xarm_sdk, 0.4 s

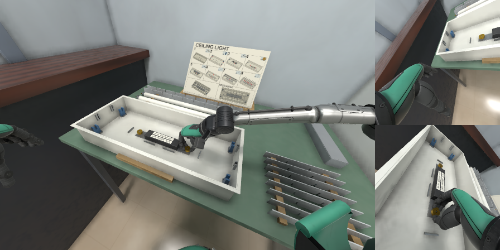R 467 -160 23, 0 0 -100, 82 57 0, 13, tips 11 33 123, 26 61 125, 5 62 124, -10 40 61, -21 39 55. L 460 285 142, 0 0 -100, -100 0 0, 96, tips 15 12 123, 21 -106 124, 4 -106 125, -13 -107 122, -28 -104 102. Base. Head -19 31. Camera 163 -30 434, 70 -28 -65, -32 -95 6
right.set_servo_cartesian([467.2, -159.9, 22.9, 180.0, -0.2, 124.9])
right.set_gripper_position(118)
right.move_thumb(11.1, 33.1, 123.4)
right.move_index(26.0, 60.6, 124.8)
right.move_middle(4.6, 62.1, 123.8)
right.move_ring(-9.6, 39.8, 61.2)
right.move_little(-20.5, 39.1, 55.4)
left.set_servo_cartesian([459.9, 284.6, 141.6, 180.0, 0.0, -90.0])
left.set_gripper_position(850)
left.move_thumb(15.0, 12.0, 123.1)
left.move_index(21.1, -105.7, 124.2)
left.move_middle(4.0, -106.2, 125.3)
left.move_ring(-12.6, -106.9, 121.5)
left.move_little(-28.1, -104.4, 102.2)
base.move(0.0, 0.0, 0.0)
head.move(-19.0, 31.1)

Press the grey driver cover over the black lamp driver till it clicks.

right.set_servo_cartesian([467.5, -158.5, 22.1, 180.2, -0.1, 111.5])
right.set_gripper_position(0)
right.move_thumb(21.0, 60.4, 112.2)
right.move_index(21.3, 48.1, 120.7)
right.move_middle(5.5, 49.8, 119.0)
right.move_ring(-9.6, 40.2, 57.9)
right.move_little(-20.8, 39.7, 52.8)
left.set_servo_cartesian([460.5, 285.0, 141.3, 179.9, 0.0, -90.0])
base.move(0.0, -0.1, 0.0)
